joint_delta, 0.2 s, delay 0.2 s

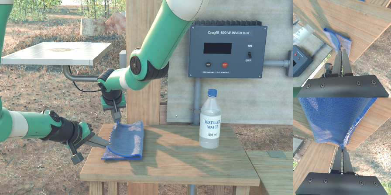R joints -34 30 45 -30 -48 41, 479 19 46, 62 -3 -79, -11 99 -13, 4. L joints -21 -29 99 47 -19 -4, 249 42 49, 67 -51 -54, 6 76 -65, 2. Torso joints 323. Base. Camera -689 -80 491, 96 -1 -29, -1 -100 1

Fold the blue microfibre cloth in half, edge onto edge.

R503558346466574551499 L539518451622474365501 B500500500
